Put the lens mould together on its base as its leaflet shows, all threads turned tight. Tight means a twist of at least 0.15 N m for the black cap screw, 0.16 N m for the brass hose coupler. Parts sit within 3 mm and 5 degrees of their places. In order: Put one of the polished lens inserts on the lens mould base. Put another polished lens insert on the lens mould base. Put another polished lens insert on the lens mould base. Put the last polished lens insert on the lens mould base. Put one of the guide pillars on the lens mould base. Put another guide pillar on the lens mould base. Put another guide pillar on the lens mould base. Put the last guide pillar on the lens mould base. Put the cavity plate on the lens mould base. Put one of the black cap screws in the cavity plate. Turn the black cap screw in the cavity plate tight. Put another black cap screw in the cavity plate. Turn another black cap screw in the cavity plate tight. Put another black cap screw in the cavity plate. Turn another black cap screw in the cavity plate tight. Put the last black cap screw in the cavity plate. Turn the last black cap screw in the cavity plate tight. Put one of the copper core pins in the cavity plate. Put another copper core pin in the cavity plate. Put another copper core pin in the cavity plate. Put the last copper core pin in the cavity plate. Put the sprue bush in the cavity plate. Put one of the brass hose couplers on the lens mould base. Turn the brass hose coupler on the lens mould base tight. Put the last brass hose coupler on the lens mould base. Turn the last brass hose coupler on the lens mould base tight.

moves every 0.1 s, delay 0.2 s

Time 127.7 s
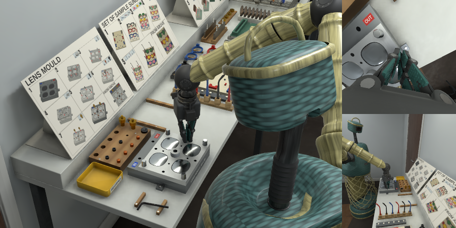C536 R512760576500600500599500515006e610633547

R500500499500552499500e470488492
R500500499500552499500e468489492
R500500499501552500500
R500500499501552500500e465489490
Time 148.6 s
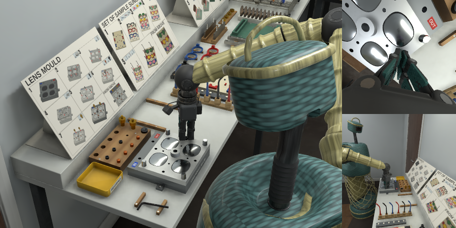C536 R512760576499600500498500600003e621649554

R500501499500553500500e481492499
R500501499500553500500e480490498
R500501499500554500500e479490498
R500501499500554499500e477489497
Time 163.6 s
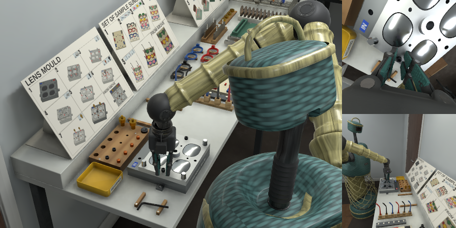C536 R493759534500600500600500503020e598643553

R501501499500449500500e502523510
R500501498500448500500
R500500499500448500500e500518507
R500500499500449500500e502521508
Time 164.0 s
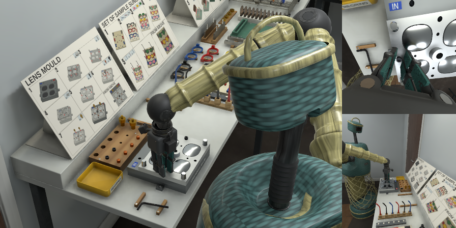C536 R493760534500600500570500572020e600650556

R501501499500449500500
R500501499500449500500e499517506
R500501498500449500500
R500500499500449500500e499517506
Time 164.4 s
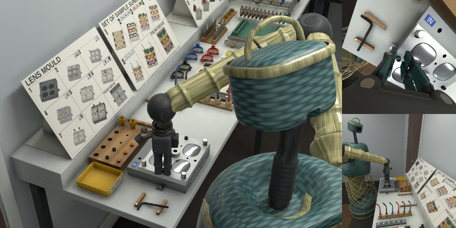C536 R493759534500600500500500600020e602655558

R500500499500449500500e499517506
R500501499500449500500e498516505
R500501499500449500500e499516505
R501501498500449500500
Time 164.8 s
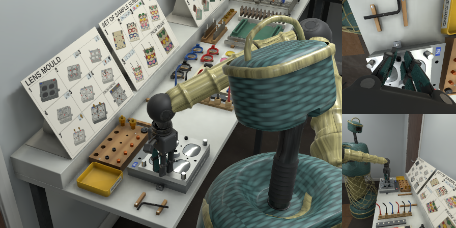C536 R492759534500600500431500572020e604660560

R500501498500448500500e500514505
R500500499500448500500
R500500499500449500500e499515504
R500500499500449500500
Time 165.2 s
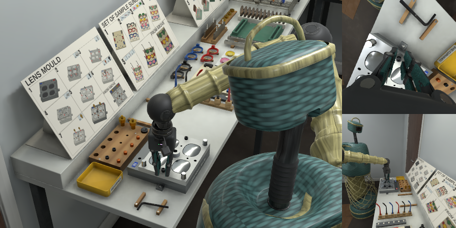C536 R492759534500600500400500503020e605664561

R501501499500449500500e498515504
R500500499500449500500
R500501499500449500500e499515504
R500501499500449500500
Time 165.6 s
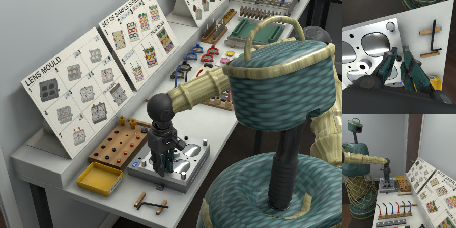C536 R493759534500600500425500433020e606667562

R501501499500462500500
R500500499500482500500e496508502
hold
R500501499500500500480
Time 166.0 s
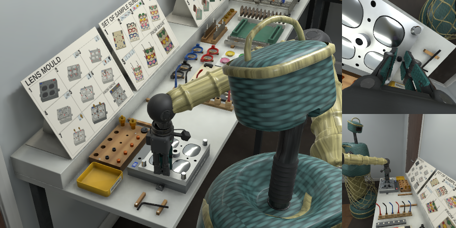C536 R493759534500600500479500402020e606669562

hold
hold
hold
hold
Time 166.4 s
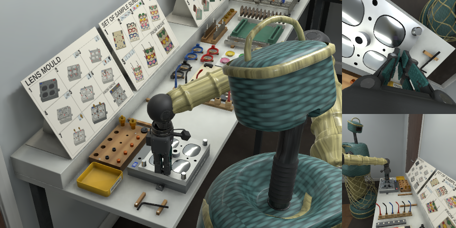C536 R493760534500600500480500402007e606670563

R500499499500514500500
R500499499500534500500e495500500
R500499499501547500500e494500500
R500499499501551500500
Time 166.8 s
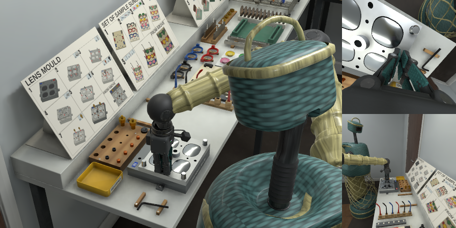C536 R493760534500600500465500406006e606670563

R500499499501551500500e494497500
R500499499501551500500
R500499499500551500500e496498500
R500499499500551500500
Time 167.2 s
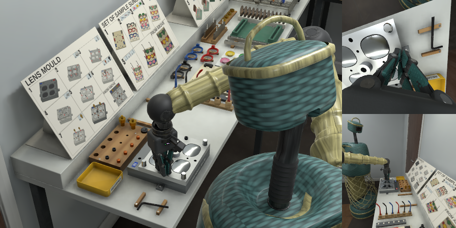C536 R493760534500600500411500455006e606667562

R500499499501551500500e493497499
R500500499501551500500e494499500
R500499499500551500500
R500499499500551500500e493496499
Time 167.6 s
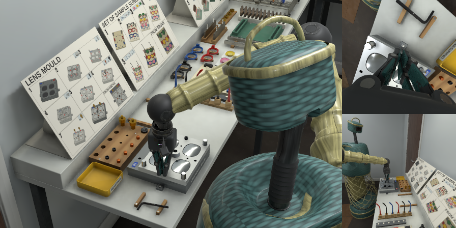C536 R493760534500600500404500530006e605664561

R500500499501551500500e493497499
R500499499501551500500e493497499
R500499499501551500500
R500499499500551500500e493496499
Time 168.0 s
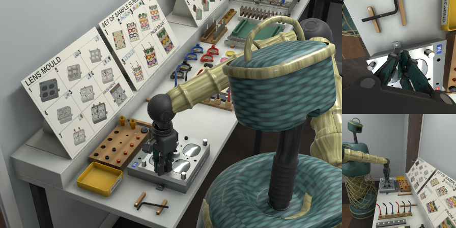C536 R493760534500600500451500587006e604660560

R500499499500551500500
R500499499500551500500e491495498
R500499499500551500500e491495498
R500499499501551500500e491495498
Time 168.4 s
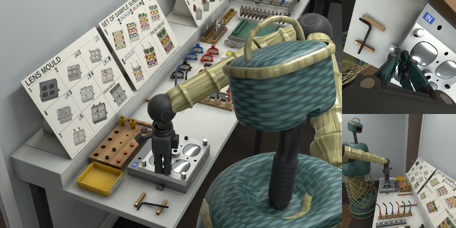C536 R493760534500600500525500597006e603655558

R500499499500551500500
R500499499500552500500e490493497
R500499499500553500500e490493497
R500499499500553500500e490494497
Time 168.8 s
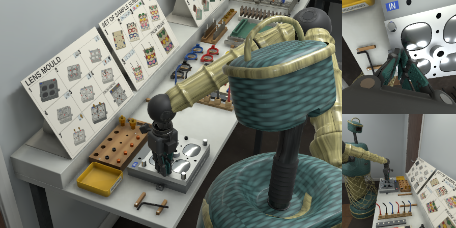C536 R493760534500600500585500552006e601650556

R500499499501553500500
R500499499500553500500e487489494
R499499499500553500500e488492496
R500499499501540500500
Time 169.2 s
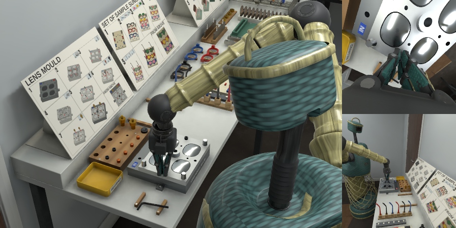C536 R493760534500600500597500476006e598644553

R500499499500519500500
hold
hold
R500499499501499500513
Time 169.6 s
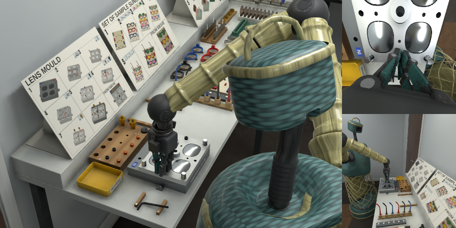C536 R493760534500600500576500435006e595638551

hold
R500500499500500500500
hold
R500501499500495500500e498512506
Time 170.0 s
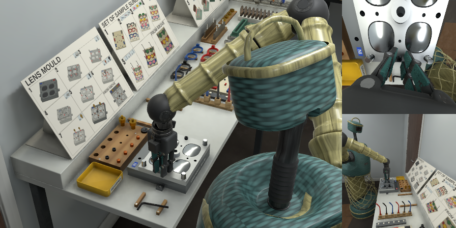C536 R493760534500600501576500435019e595638550

R500500499500475500500e501518509
R501500499500456500500e505524512
R501501499500448500500
R501501499500447500500e502524511
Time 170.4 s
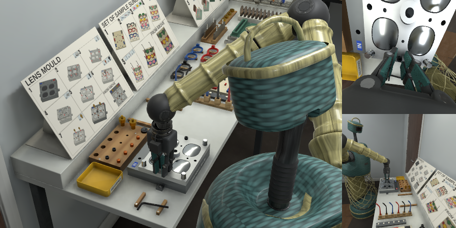C536 R492759534500600500590500456019e596640552

R500501498500447500500e502524511
R500501499500448500500e502523510
R500500499500449500500e500520508
R500500499500449500500e501520508
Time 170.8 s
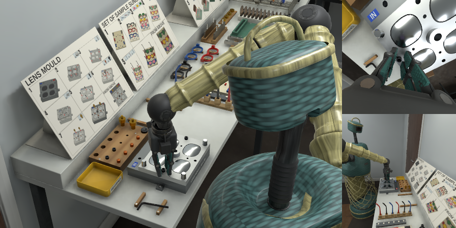C536 R493760534500600500595500532019e600647555

R500500499500449500500
R501501498500449500500e499518507
R500501498500448500500e500519507
R500501499500448500500e499520507
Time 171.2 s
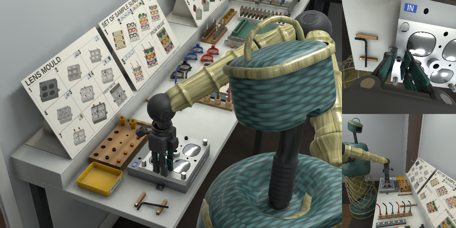C536 R493759534500600500546500589019e601653557

R500501499500449500500
R500500499500449500500e498514505
R501500498500449500500e499516505
R500500499500449500500e501517506
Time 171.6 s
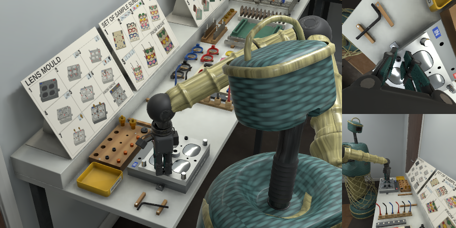C536 R492760534500600500471500596019e603658559

R500500499500449501500
R500501499500449500500e499516505
R500500498500449500500
R500500499500449500500e498514504
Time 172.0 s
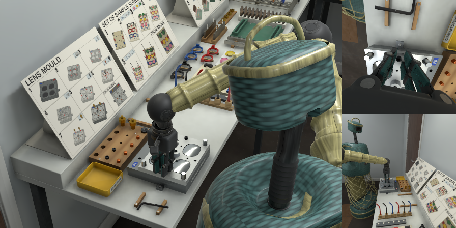C536 R493759534500600500413500549019e604662560

R501500499500448500500
R501501499500448500500e498514504
R500501499500449500500e498514504
R500501499500449500500e499514504
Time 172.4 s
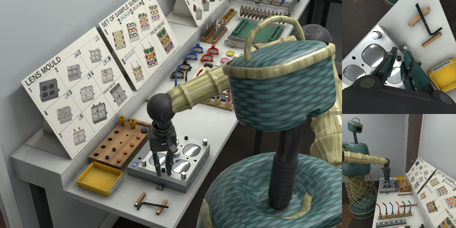C536 R493759534500600500403500474019e605665561

R500500499500449500500
R500500498500449500500e497512503
R500500498500452500500
R500501499500470500500e498511503
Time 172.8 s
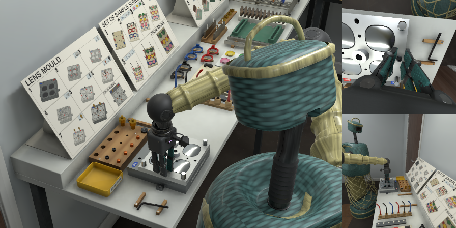C536 R493759534500600500448500415019e606668562

hold
R500500499500499500500
R500500499500500500480
hold
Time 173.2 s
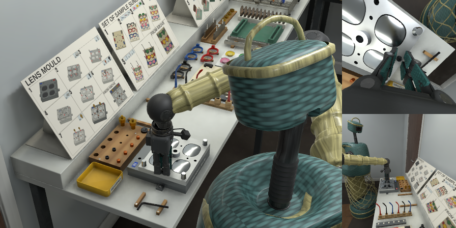C536 R493759534500600500482500402019e606671563

hold
hold
R500500499500503500500
R500500499500521500500
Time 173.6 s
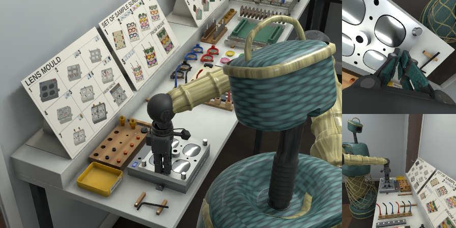C536 R493759534500600500482500402007e606671563

R500501499500541500500e495500500
R500501499501550500500e494500500
R500501499501551500500e494499500
R500501499501551500500e494499500
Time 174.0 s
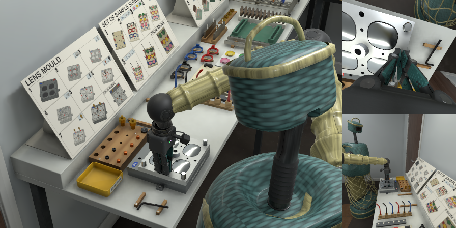C536 R493759534500600500445500417004e606669562

R500501499501551500500
R500501499500551501500e496499500
R500501499500551500500
R500501499500551500500e494499500
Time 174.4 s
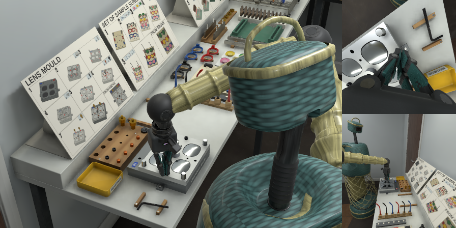C536 R493759534500600500402500478004e605666562

R500501499501551500500
R500501499501551500500e494499500
R500501499500552500500
R500501499500552500500e492497499
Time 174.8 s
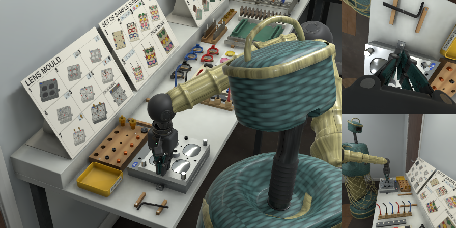C536 R493759534500600500414500552004e605662561

R500501499500551500500e492497499
R500501499500551500500e492497499
R500501499500551499500e491496499
R500501499500551500500e492497499
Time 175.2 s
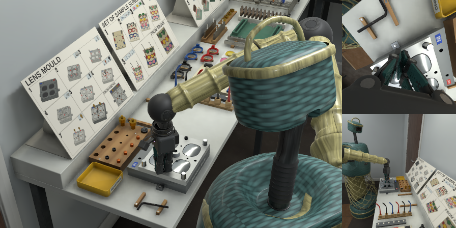C536 R493759534500600500474500597003e604659560

R500501499501551500500
R500501499500551500500e490494498
R500501499500551500500e491495498
R500501499500551500500e490496498
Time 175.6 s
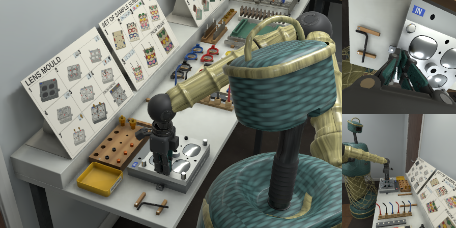C536 R493760534500600500548500587003e602654558

R500501499500551500500e490495498
R500501499500551500500e490493497
R500501499500552500500e489494497
R500501499500553500500e489494497
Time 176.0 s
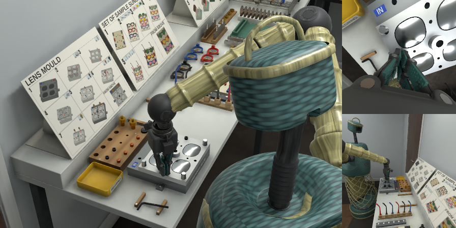C536 R493760534500600500595500530003e600649556

R500501499500554500500e488492496
R500501499500552500500
R499501499500534500500e490497498
R499501499500513500500
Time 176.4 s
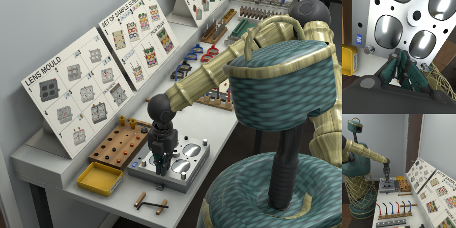C536 R493760534500600500588500453003e597642553

hold
hold
R500500499500499500514
hold
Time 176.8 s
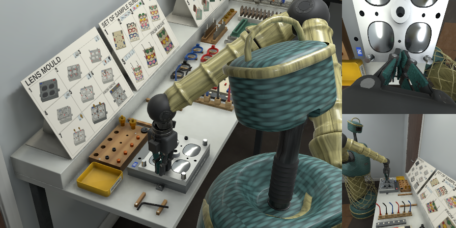C536 R493760534500600500576500435003e596639551

hold
R500502499
R500500499500497500500
R500500499500480500500e500515508
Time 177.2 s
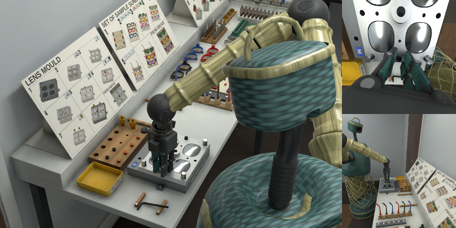C536 R493760534500600500577500436020e596639551

R500500499500459500500
R501501500500448500500e504524512
R500500499500447500500e504525512
R501501498500448500500
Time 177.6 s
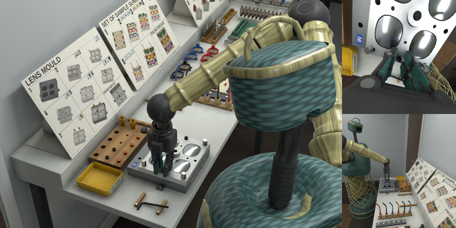C536 R493759534500600500596500471020e597642553

R500501498500448500500e502521509
R500500498500448500500
R500501500500449500500e500520508
R500500500500449500500e501520508
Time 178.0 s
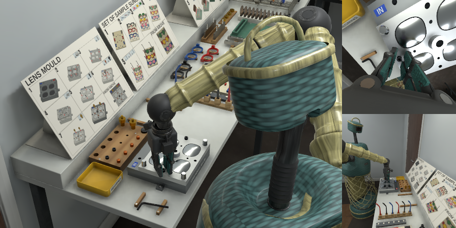C536 R493760534500600500588500547020e600649556

R500501499500449500500e500521508
R500500498500449500500
R501501498500448500500e499517506
R500501498500448500500e500520507
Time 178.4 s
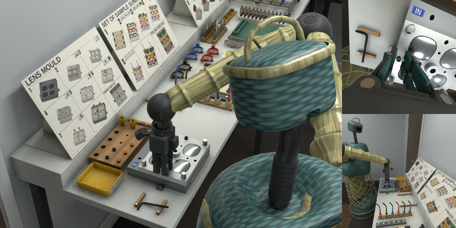C536 R492759534500600500531500595020e602655558

R500501499500449500500
R500501500500449500500e499515505
R500500499500449500500e500516505
R501500499500449500500e499516505
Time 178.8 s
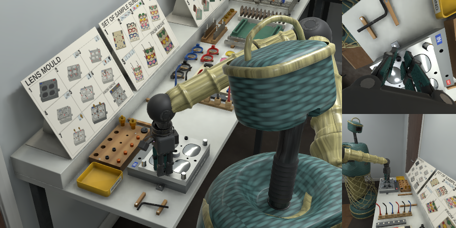C536 R493760534500600500456500590020e603659560

R501500499500449500500
R500500498500449500500e498514504
R500500498500449500500
R500501499500449500500e498514504
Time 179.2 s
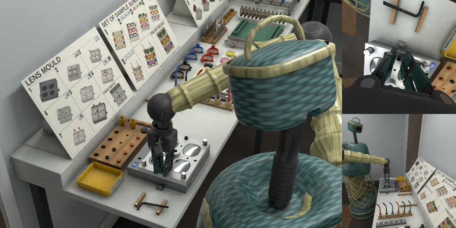C536 R493759535500600500406500534020e605663561

R500500499500448500500e500515505
R500501499500448500500
R500501499500449500500e497512503
R500500499500449500500e500514504
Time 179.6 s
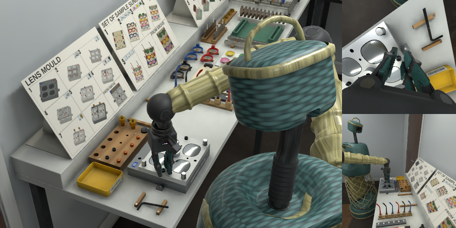C536 R493759534500600500409500459020e605667562

R501500499500449500500
R501500499500450500500e498512503
R500501498500466500500
R500501499500486500500
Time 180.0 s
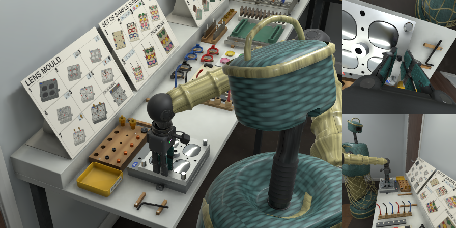C536 R493759535500600500463500407020e606669562

hold
R500500499500500500480
hold
hold
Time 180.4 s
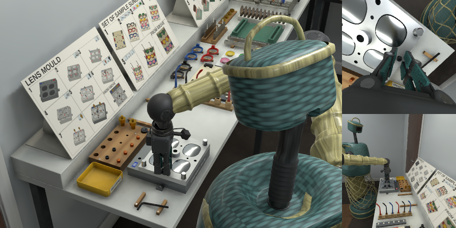C536 R493759534500600500483500401020e607671563

hold
R500501499500502500500
R500501499500518500500
R500501499500538500500e494500500
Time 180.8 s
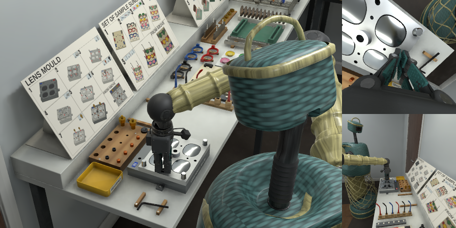C536 R493759534500600500483500401004e607671563

R500501499500548500500e495501500
R500501499500551500500e494501500
R500501499501551500500e494499500
R500501499501551500500
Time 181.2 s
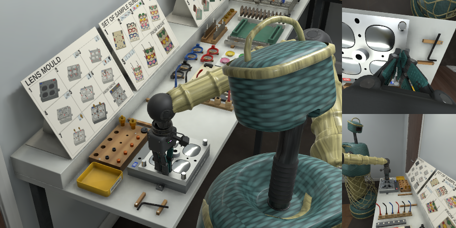C536 R493759534500600500434500425003e606669562

R500501499500551500500e494498500
R500501499500551500500e493500500
R500501499500551500500e493499500
R500501499500551500500e494499500
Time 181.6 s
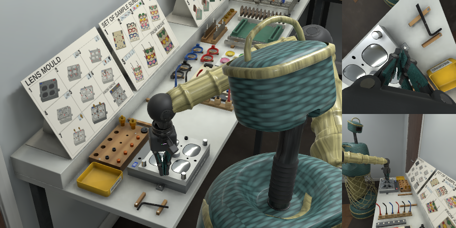C536 R493759534500600500400500492003e606666562

R500501499500551500500
R500501499501551500500e492497499
R500501499501551500500
R500501499500552500500e492498499
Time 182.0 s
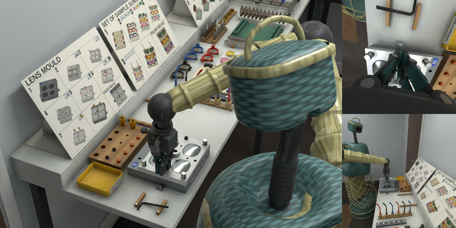C536 R493759534500600500423500563003e605662561

R500501499500552500500
R500501499500551500500e492497499
R500501499500551500500e493499500
R500501499500551500500
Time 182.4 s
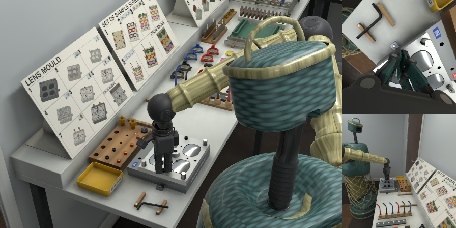C536 R493759534500600500488500599003e603658559

R500501499500551500500e491495498
R500501499500551500500e491497499
R500501499500551500500e492497499
R500501499500551500500
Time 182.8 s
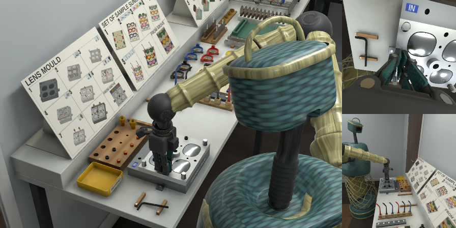C536 R493759534500600500560500580003e602653558

R500501499500551500500e489493497
R500501499500552500500e490495498
R500501499500553500500e489494497
R500501499500554500500e488493496
